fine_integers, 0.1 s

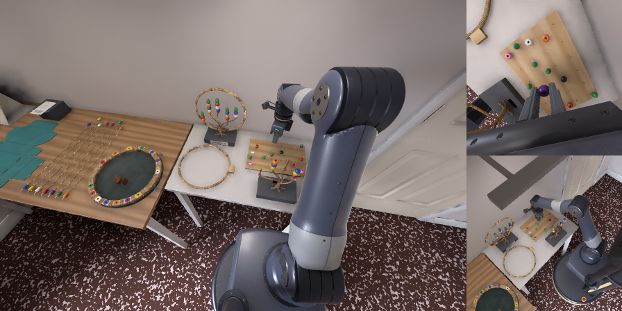R 546 80 155, 0 0 -100, 97 -26 -1, 19. Base. Camera 14 168 714, 58 12 -81, 20 -98 0
54609,8035,15468,-24863,-19111,20,1915,0,0,0

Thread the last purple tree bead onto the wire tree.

50677,7285,19607,-24835,-19100,113,884,-3,-6,-4
